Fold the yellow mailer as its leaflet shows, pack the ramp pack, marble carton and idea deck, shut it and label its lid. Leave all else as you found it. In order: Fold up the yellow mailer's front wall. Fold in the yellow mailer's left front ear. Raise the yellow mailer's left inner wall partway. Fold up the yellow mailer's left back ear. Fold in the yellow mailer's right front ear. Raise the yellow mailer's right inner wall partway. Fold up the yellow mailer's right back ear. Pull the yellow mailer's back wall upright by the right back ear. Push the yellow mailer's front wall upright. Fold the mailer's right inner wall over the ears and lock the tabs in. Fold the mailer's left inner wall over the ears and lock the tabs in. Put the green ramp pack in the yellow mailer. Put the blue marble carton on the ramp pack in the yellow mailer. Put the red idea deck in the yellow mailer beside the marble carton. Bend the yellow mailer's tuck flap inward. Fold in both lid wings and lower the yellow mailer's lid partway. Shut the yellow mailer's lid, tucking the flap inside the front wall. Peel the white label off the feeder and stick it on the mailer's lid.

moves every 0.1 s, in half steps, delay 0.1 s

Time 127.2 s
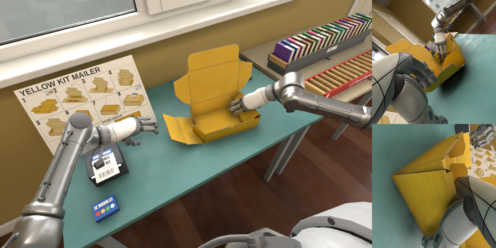C548 R554658410480577560406503465058t513519634i524592635m506594635r489587631e659623343 L454643364532587538418545464065t512490634i525408635m506408635r489408631e429598254

R502496499491502501500i500496500m500499500
R503498501t500501500i500495500m499497500r500498500
Ri500496500m499496500
Ri500497500
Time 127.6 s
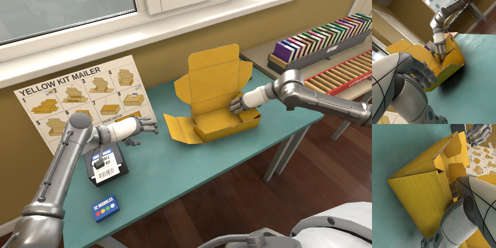C548 R554658410481581555406500467062t513515634i525591635m507594635r488588631e658621344 L454643364532587538418545464065t512490634i525408635m506408635r489408631e429598254

Rm500498500
Rt500502500i500498500m500496500r500495500
Rt503517500m500488501r500490502
Rm501490502r499485498
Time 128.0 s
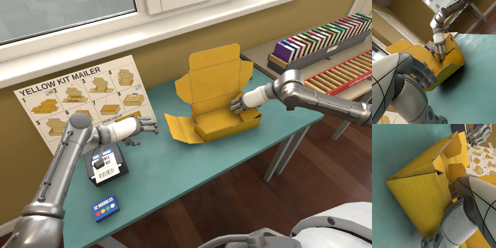C548 R554658410481581556406500467057t513517634i524588635m507590635r488584631e658621344 L454643364532587538418545464065t512490634i525408635m506408635r489408631e429598254

Rt503518499m501486498r498483496
Rt504523497m500483495r499483495
Rt505529494r500484494
Rt505529493r502485494
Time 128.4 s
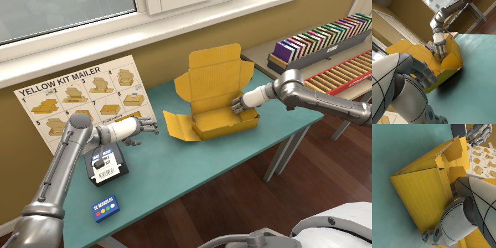C548 R554657410481581556406500467042t515527636i524588635m508581636r486569629e658621344 L454643364532587538418545464065t512490634i525408635m506408635r489408631e429598254

Rt505527494
Rt504524494
hold
hold
R501504497508500504500
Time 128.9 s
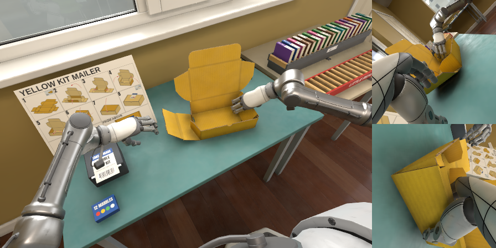C548 R554657410481581556406500467040t515529636i524588635m508581636r487569629e658621344 L454643364532587538418545464065t512490634i525408635m506408635r489408631e429598254

R502504496516500506500
R503506493520500508500
R502506496520500508500
R502506496520500508500
